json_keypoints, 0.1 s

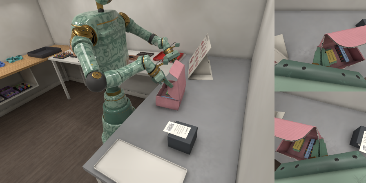R 503 -132 187, 60 25 -76, 43 -90 5, 2. L 508 118 184, 60 -28 -75, -47 -88 -4, 2. Base. Camera 691 -937 671, -39 76 -52, 92 38 -13
{"right": {"points": [430.8, -162.5, 277.4, 498.5, -122.5, 186.1, 508.1, -142.5, 187.1]}, "left": {"points": [436.1, 152.1, 274.3, 502.6, 108.2, 183.8, 513.2, 127.9, 184.8]}, "base": [0.0, 0.0, 0.000]}

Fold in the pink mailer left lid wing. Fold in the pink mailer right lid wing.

{"right": {"points": [415.0, -123.2, 268.7, 496.0, -106.6, 181.2, 498.1, -126.4, 181.7]}, "left": {"points": [419.8, 115.6, 262.2, 499.7, 94.9, 174.5, 502.7, 114.7, 174.9]}}
